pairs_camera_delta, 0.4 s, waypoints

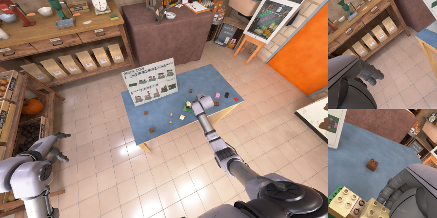R 265 -46 887, -2 45 89, 24 -87 44, 25, tips 15 25 124, 22 65 125, 5 65 124, -12 43 56, -28 40 51. L -457 180 511, 0 47 88, 39 81 -43, 96, tips 15 12 123, 26 -105 124, 5 -106 125, -16 -106 122, -40 -102 103. Base. Head -23 62. Camera 843, 0 -47 -88

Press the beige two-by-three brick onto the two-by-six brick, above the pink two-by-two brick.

R: position x=+0 y=+2 z=-1 rotation rx=-0.8 ry=+0.4 rz=-0.2 grip=-25 thumb thumb_x=+1 thumb_y=+17 thumb_z=-5 index index_x=+0 index_y=-8 index_z=-2 middle middle_x=+0 middle_y=-8 middle_z=-3 ring ring_x=+0 ring_y=-1 ring_z=+1 little little_x=+0 little_y=+0 little_z=+0 | L: position x=+0 y=+1 z=-1 rotation rx=-0.1 ry=+0.0 rz=+0.0 | base forward=+0 left=+0 turn_left=+0.0 | head pan=+0.2 tilt=+0.0
